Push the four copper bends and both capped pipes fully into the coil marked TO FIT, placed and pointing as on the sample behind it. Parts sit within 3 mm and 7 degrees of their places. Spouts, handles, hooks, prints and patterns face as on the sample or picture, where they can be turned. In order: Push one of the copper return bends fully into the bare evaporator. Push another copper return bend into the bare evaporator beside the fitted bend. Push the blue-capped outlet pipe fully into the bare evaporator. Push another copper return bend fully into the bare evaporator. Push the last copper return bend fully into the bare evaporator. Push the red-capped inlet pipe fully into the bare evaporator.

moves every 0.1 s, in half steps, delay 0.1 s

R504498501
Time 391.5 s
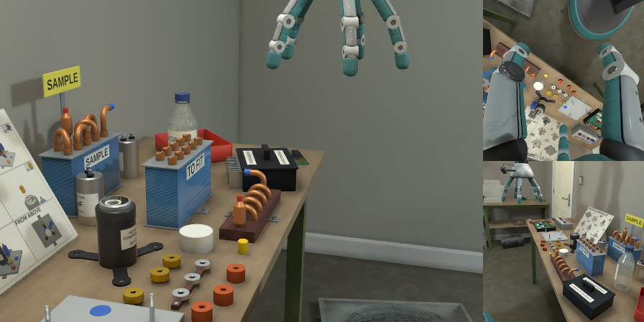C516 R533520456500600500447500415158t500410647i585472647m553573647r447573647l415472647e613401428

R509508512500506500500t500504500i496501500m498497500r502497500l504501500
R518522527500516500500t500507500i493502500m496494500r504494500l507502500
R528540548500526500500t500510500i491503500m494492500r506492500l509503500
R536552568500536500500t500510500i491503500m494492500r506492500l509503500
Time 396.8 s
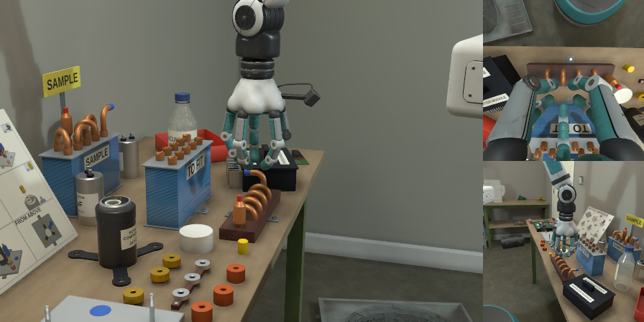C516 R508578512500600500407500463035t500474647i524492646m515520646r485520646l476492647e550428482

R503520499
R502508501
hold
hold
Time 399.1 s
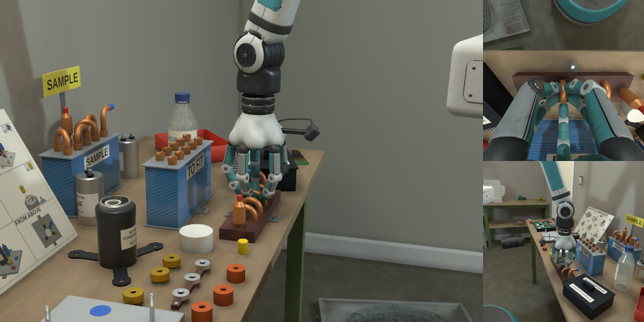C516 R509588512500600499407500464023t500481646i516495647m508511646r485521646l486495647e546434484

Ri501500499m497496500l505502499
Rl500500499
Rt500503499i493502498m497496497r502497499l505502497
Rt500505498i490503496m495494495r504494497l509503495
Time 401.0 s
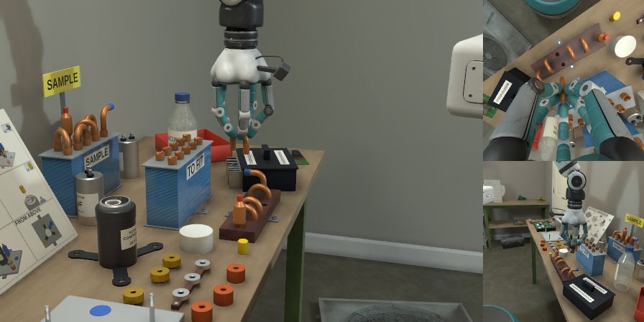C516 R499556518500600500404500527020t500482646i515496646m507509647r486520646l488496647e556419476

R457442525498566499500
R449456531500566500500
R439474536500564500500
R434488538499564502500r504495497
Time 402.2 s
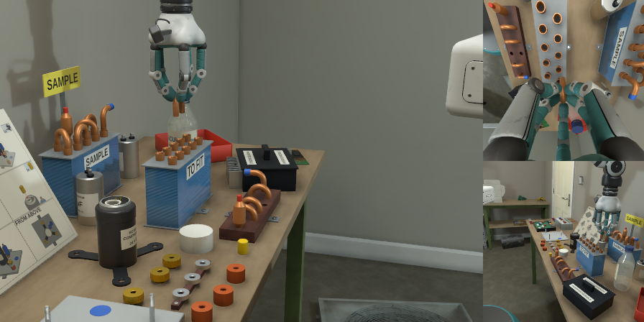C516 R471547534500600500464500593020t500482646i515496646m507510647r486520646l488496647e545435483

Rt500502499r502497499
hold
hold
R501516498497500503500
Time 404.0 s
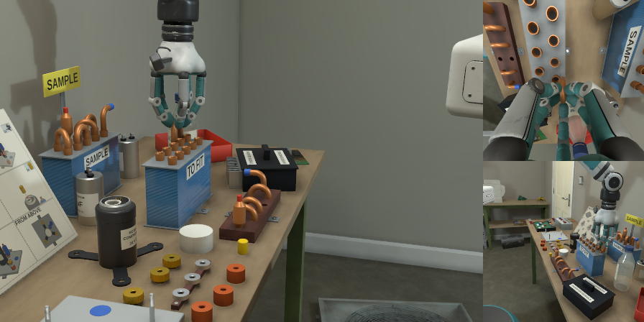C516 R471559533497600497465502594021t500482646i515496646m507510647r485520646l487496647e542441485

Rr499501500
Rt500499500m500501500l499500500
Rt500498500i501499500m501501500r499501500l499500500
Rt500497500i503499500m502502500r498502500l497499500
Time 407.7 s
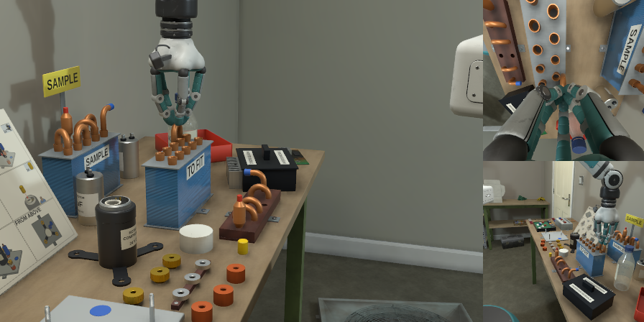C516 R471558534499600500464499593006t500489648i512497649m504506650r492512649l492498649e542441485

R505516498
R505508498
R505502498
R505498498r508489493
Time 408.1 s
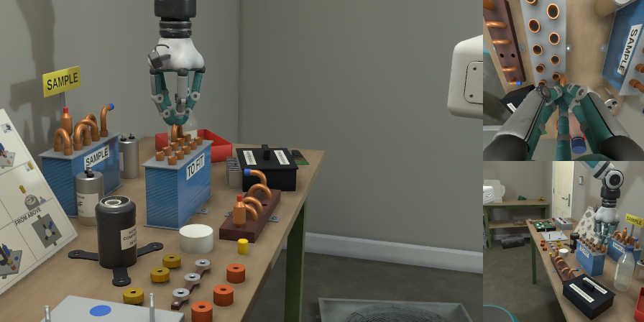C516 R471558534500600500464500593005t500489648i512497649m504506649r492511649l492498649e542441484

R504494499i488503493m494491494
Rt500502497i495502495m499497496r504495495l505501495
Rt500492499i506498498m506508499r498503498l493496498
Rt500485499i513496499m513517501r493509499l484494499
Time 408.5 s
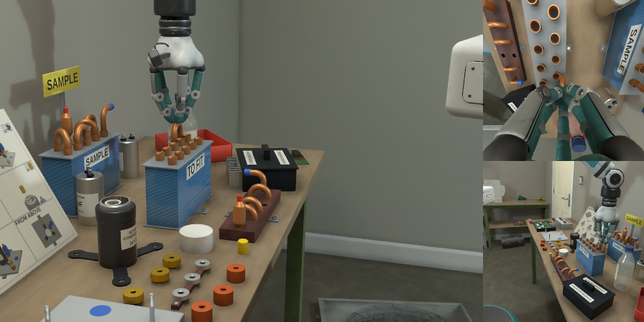C516 R471557534500600500464500593004t500489647i511496647m503505648r492511648l492498648e542440484

Rt500486500i512496500m511515499r493509499l485494499
hold
Rt500497500m503504499l495498500
hold
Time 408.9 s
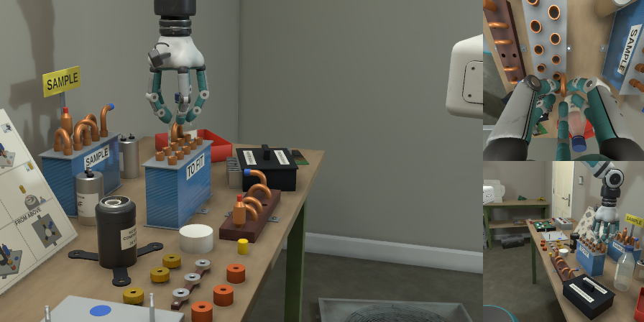C516 R471557534500600500464500593033t500475647i523492647m514520646r485519646l477492646e542440484

hold
hold
R503504499
R503510499500498500500
R503512499
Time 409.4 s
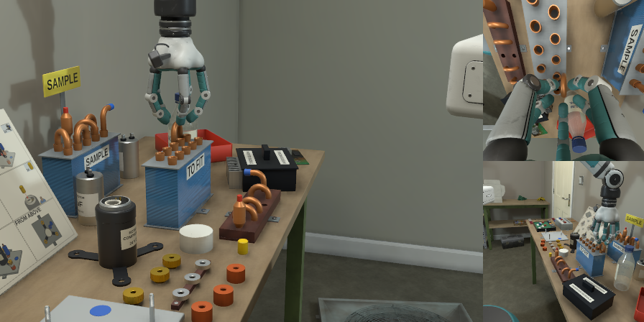C516 R471558533500600500464500593035t500475647i524492647m515521647r485520646l476492647e542441484

R503510499
R503510499
R503510499500498500500
hold
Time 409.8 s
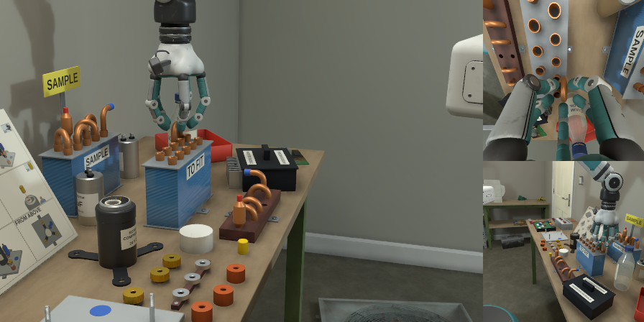C516 R471561533500600500463500593035t500475647i524492647m515521647r485520646l476492647e541442485

hold
Rt500502500i498501500m499498500r501500501l502501500
Rt500505500i495502500m497496500r503497501l505502500
Ri495502500m497496500
Rt500505500i494502500m497496500r504495500l505502500
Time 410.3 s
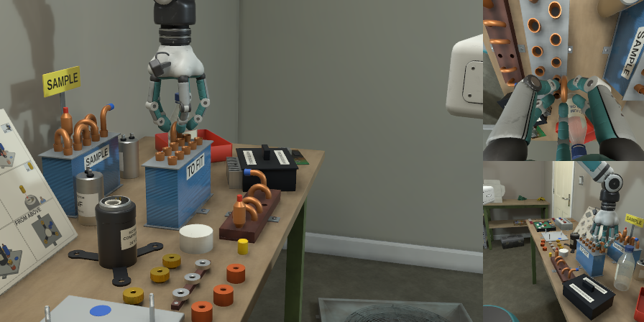C516 R471561533500600500462500593030t500478647i522493647m513518647r486519647l479493647e541442485

Rt500505500i496501499m497495500r501499499l505502500
Rt500505500i499500499m497495500l505502500
Rt500499500m497495500l506502500
Rm496495499l506502499
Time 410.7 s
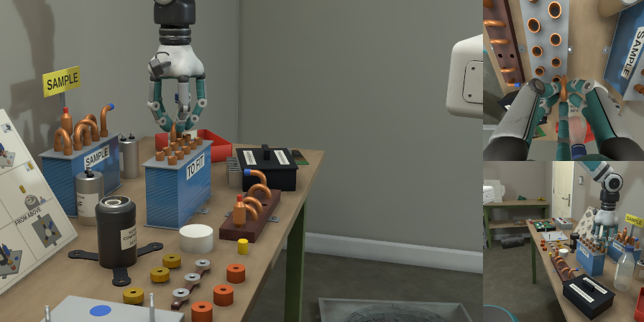C516 R471561533500600500462500593023t500482647i520494647m510513647r487519647l484495647e541442485

R502500501m496495499l506502499
Rm499499500l506502500
Rt500504498i496501498m498497498r502497498l503501498
Rt500507497i491503496m495493495r505493496l507502495
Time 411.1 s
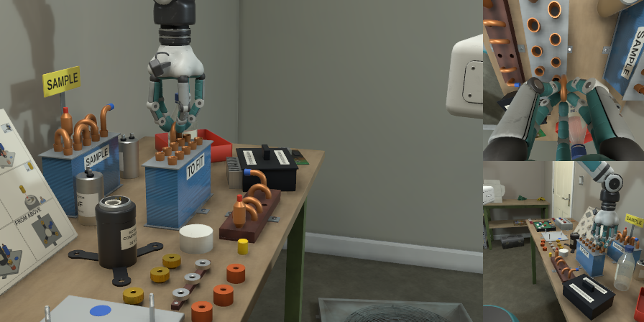C516 R471561533500600500462500593022t500480647i520494647m508511648r487519647l489496648e541442485

Rl507502494
Rm494494495l507503495
Ri493501497
hold
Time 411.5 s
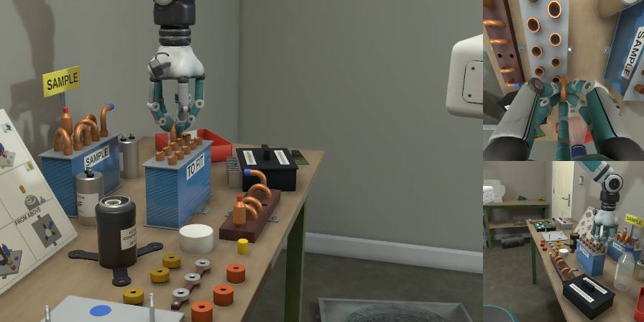C516 R471561533500600500462500593018t500482646i519495646m508510646r487517646l489496646e541442485

Ri493500497
R503496499
R503488499
R504478501
R506468502
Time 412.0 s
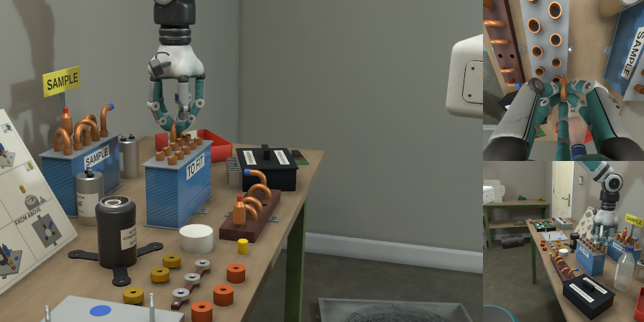C516 R471560533500600500462500593018t500482646i519495646m508510646r487517646l489496646e542441484

R508466503i492499497r505495497l506504496
R515474505
R520482509
R516490508
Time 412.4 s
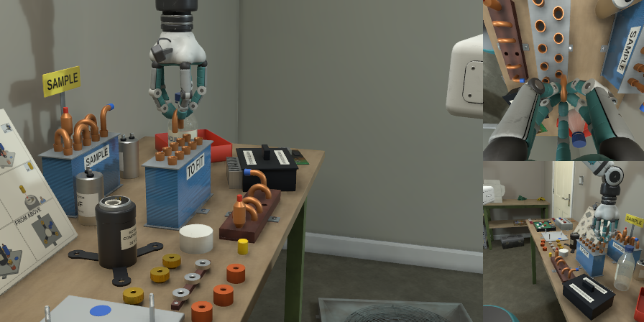C516 R473554534500600500463500593019t500482646i518495646m508510646r488517646l489496646e544437484

R509494505
hold
hold
hold
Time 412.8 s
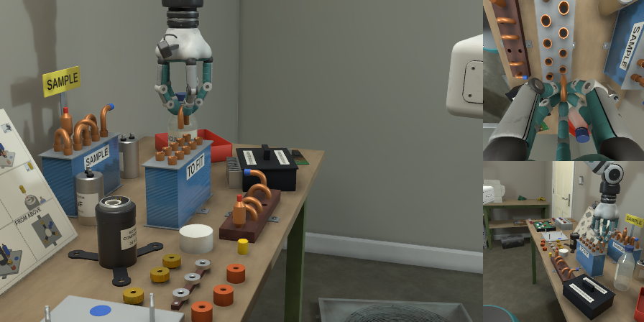C516 R474553535500600500462500593019t500482646i518495646m508510646r488517646l489496646e545437484

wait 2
R504510489506502500500
R505522480511504500500i492499496m494495496l505504497
R504522482509504499500
R502516494
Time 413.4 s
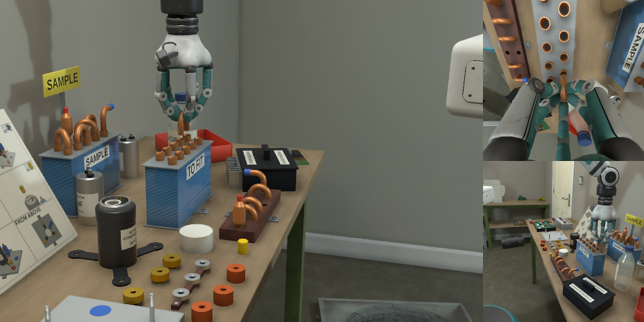C516 R475557532501600505464495593019t500482646i518495646m508510646r488517646l489497646e544436482

R502512501
R502510501
hold
hold
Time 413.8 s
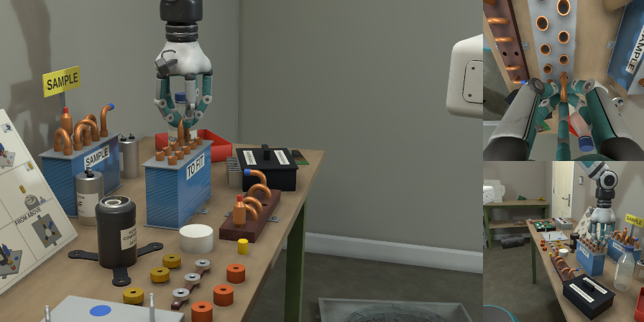C516 R475559533501600506465495593018t500482646i518495646m507510646r488517646l489497646e543437482

R503500499t500504498i495499498m496496497r504496498l504503497
R503498499t500501499i498500499m499499499r501499499l502501499
Rt500499500i500499500m500501500r500501500l499500500
Ri500499500
Rt500499500i501499500m500501500r500501500l499500500
Rt500498500m501501500r499501500l499500500
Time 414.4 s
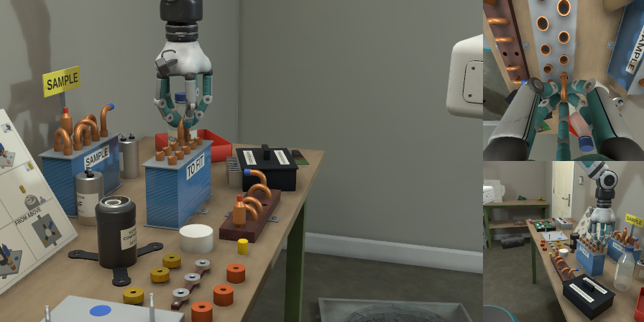C516 R475559532501600505465495593022t500480646i520495646m509512647r487519646l487496647e543437482

Rt500496500i503498500m502502500r498502500l497499500
Rt500494500i505497500m504505500r497504500l494498500
R503492499t500496500i505497500m505507500r496505500l491497500
R502484501t500500501i500499500m499500500r500500501l499499500
R502480501499500502500t500504501i497501501m497496500r502497501l504501500
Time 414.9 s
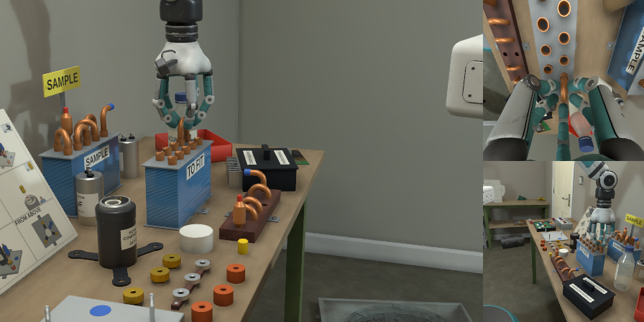C516 R474558532501600505465495593033t500475646i524492646m512517647r483523646l481494646e543436482

R502478501497500501500t500505500i497501501m497496500l505501500
R502482501496498501500t500506500i496501501m497495500r503495500l505501500
R501488503494498500500t500506500i495502500m497496500r504495500l505501500
R503494503494500500500t500505500i494502500m497495500r504495500l505502500
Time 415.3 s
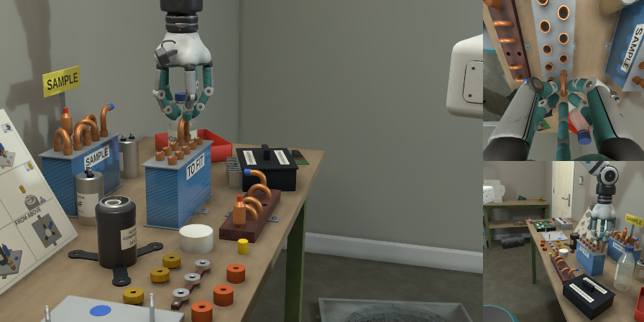C516 R474554532500600503464497593021t500481647i520493647m509512647r486518647l486495647e544435482

R504496501496500501500t500506500i494502500m496495500r504495500l505502500
R504498501497500501500t500506500i494502500m496495500r504495500l505502500
R503500499t500506500i494502500m495494502r504495500l507502502
R503504499t500506499i493502499r504494499
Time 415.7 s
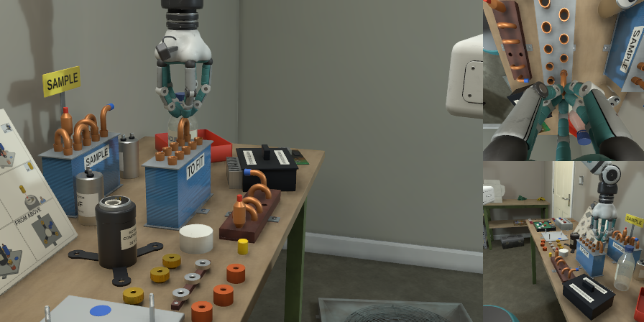C516 R474554533500600500464500593008t500488647i514496648m505507648r491513648l491498648e545436483

R503506499t500507499i493502499r505494499l506501500
R502510501t500507498i491503500r505493498
R504516499t500507498i491503500r506491500
R504520499t500508495i488504495m495492495r508489496l511502494
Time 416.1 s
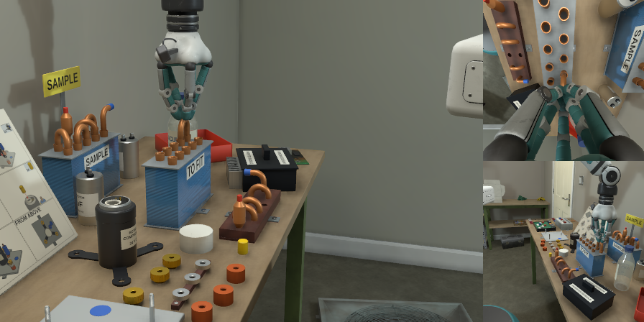C516 R474555533500600500464500593004t500490649i512496651m503505650r492511650l492499651e544436483

R504524499t500510494i487504490m493489494r508488491l514503493
R504528499
R505532498r508489490
R507538498
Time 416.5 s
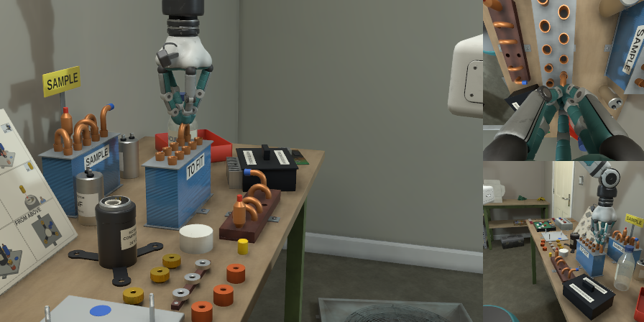C516 R474557533499600500464499593002t500490648i511497649m501504649r492511650l492499651e544438484

R508546496
R510548497
hold
hold
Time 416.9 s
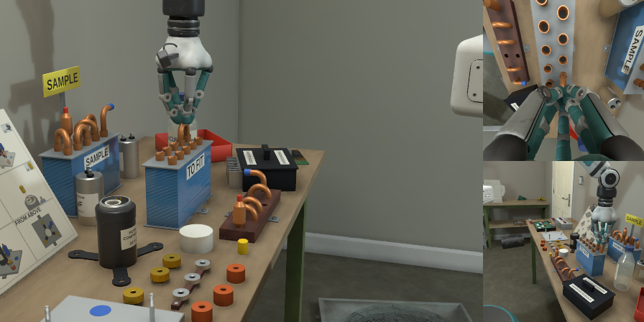C516 R474557533498600501464499593002t500491648i511497649m502504650r492511649l492499651e544438484

R507532498
R507518498i488503493r508489493
R505504498t500506496i491502494m497494496r506491494l510502495
R505490498499498497500t500504497i494501496m500498497r504493496l505500495
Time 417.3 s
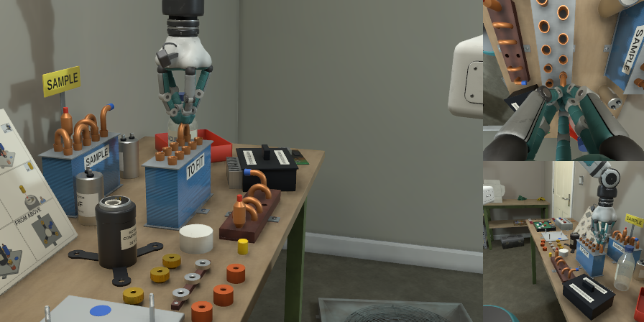C516 R474557533500600500464500593002t500490648i511497649m502504650r492511649l492499651e544437484

R506478496500490500500t500498499i499500498m506507500r501498498l496497497
R509468493500480500500t500495499i503499498m508511500r499501498l491496498
R521466482500466500500t500492499i505498498m508511498r497504498l491496497
R536476470500452500500t500490499i508497498m507510498r495506498l490496498
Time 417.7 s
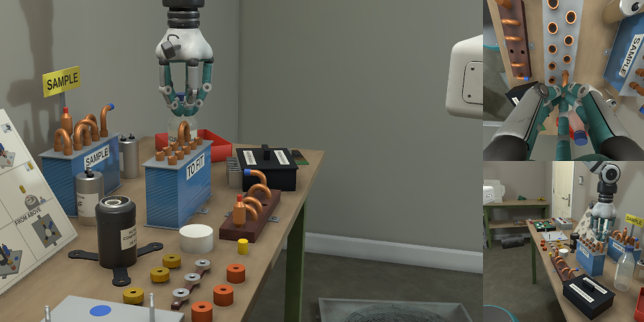C516 R476552531500600500451500587013t500485647i514496647m508512648r491512647l486496647e546433482

R548488460500444500500t500489500i510496500m507509499r493509500l490496499
R555500451500442500500
R556510450500440500500
R554516453500440500500
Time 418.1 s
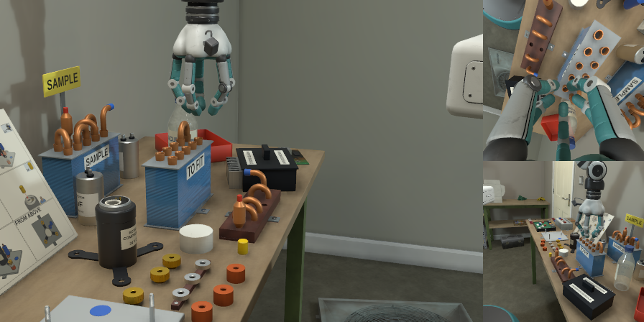C516 R487551521500600500419500558034t500475647i523492647m515520647r485520647l477492646e552423477

R551526456500440500500i501500500l499500500
R546536459500440500500
R543548462498440499500
R540554463498442499500
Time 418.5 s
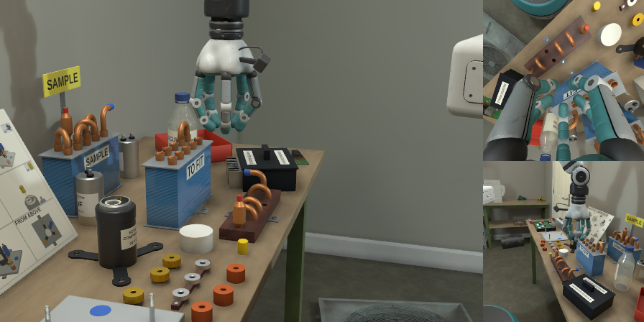C516 R497559512500600500401500517035t500474647i524492647m515521647r485521647l476492646e554420475

R540558465500442500500
R538560469500442500500
R533560473500446500500
R526560479500456500500
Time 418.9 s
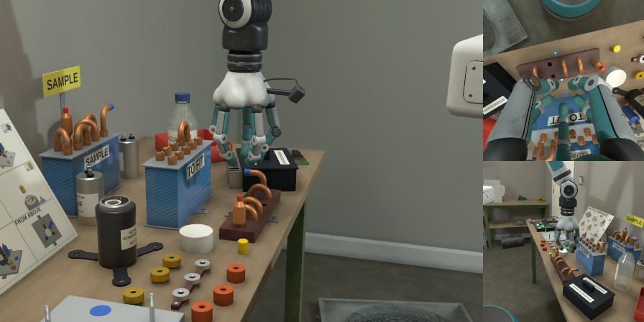C516 R504572505500600500403500474036t500474647i524492647m515521647r485521647l476492646e551424476

R517550487500476500500
R508536494500492500500
R503518499
R503506499
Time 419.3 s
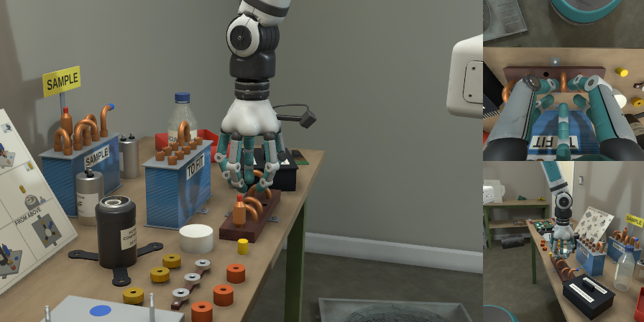C516 R506581503500600500407500464036t500474647i524492647m515521647r485521647l476492646e547428478

hold
R504500501
hold
hold
hold
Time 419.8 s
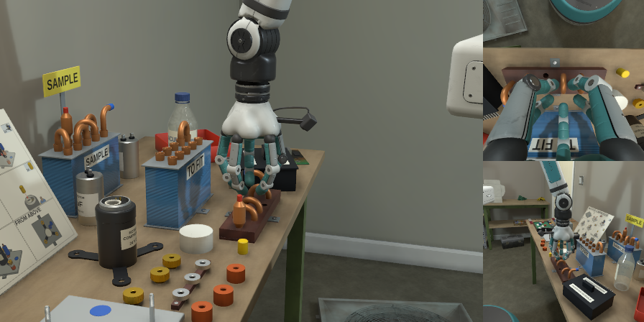C516 R506581503500600500407500464036t500474647i524492647m515521647r485521647l476492646e547428478

R503516499
R503532499
R502534501
R502524501
